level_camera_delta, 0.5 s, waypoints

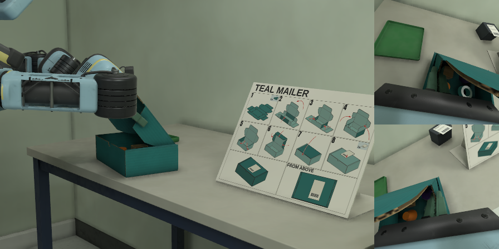R -131 300 1658, 66 68 33, 40 5 -91, 2. L -233 303 1855, 65 67 36, 53 -6 -84, 2. Base. Camera 1235, 0 18 98, 100 1 0

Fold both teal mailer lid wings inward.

R478550490523499456498 L480552488525501456498 B500500500
